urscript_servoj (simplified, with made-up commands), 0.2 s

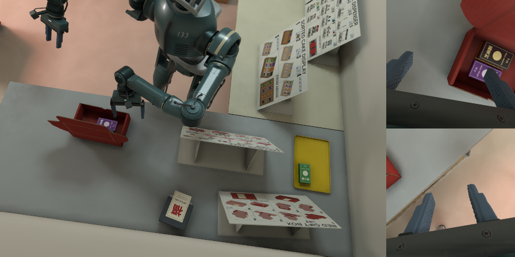R joints 96 98 -84 122 -97 74 26, 408 -432 246, 50 0 -87, 0 -100 0, 50. L joints 93 14 -93 102 -107 99 123, 453 31 176, 32 21 -92, 59 -81 2, 108. Torso joints 454. Base. Camera 725 473 1313, -33 -15 -93, -60 80 8
right: servoj([1.6747, 1.7023, -1.4628, 2.1349, -1.6955, 1.2836, 0.4493])
right: rq_move(138)
left: servoj([1.6211, 0.2452, -1.6258, 1.7826, -1.8703, 1.7260, 2.1550])
left: rq_move(5)
set_torso([0.454])
set_base([0.000, 0.000, 0.0000])

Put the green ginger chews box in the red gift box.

right: servoj([1.6751, 1.7014, -1.4610, 2.1356, -1.6962, 1.2864, 0.4509])
left: servoj([1.6244, 0.4204, -1.5564, 1.9492, -1.7435, 1.7596, 2.2158])
set_base([0.000, 0.000, 0.0001])
